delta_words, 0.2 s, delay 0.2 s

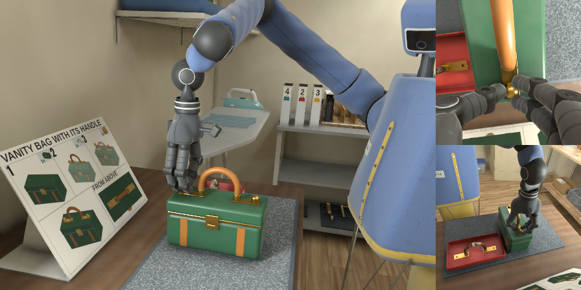R -64 336 833, 0 100 -1, -41 0 -91, 6, tips 0 -14 176, 15 14 177, -15 15 177. Camera 496, 1 27 96, 100 -5 0

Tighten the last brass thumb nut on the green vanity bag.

R right 1 near 2 cw 39 close 6t500513494i500490496m500489496
